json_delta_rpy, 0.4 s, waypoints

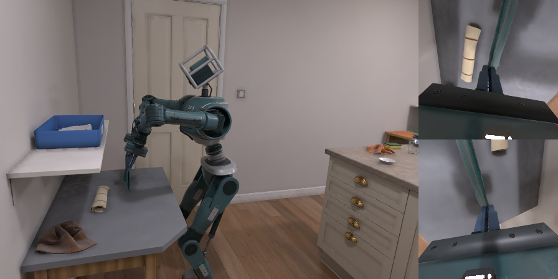R 438 -161 915, 39 0 -92, 92 -4 39, 4. L 442 33 915, 38 -1 -92, -92 3 -38, 4. Base. Camera 522 1512 1426, -32 -92 -24, -95 32 4

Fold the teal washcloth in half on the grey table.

{"right": {"position": {"x": 7.1, "y": 44.7, "z": -8.3}, "rotation": {"roll": -0.2, "pitch": -5.0, "yaw": 1.4}, "grip": 0.03}, "left": {"position": {"x": 4.4, "y": 45.1, "z": -8.1}, "rotation": {"roll": 0.1, "pitch": -5.0, "yaw": 1.4}}, "base": {"forward": -0.1, "left": 0.0, "turn_left": 0.0}}
